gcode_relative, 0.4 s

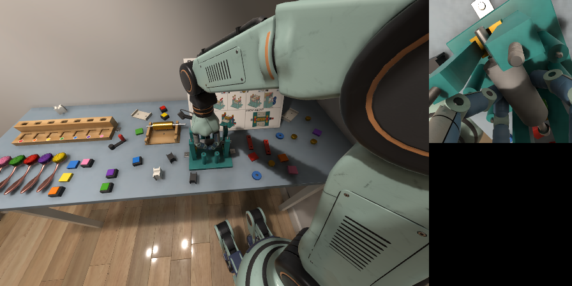R 375 103 78, -13 -1 -99, 24 -97 -2, 21, tips 0 -5 147, 37 23 147, -6 4 146. Base. Camera 77 185 507, 57 -20 -80, -34 -94 0

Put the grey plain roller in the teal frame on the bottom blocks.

G91 G1 X-0.4 Y-1.1 Z-5.5 A-0.2 B0.0 C-0.5 S6.3
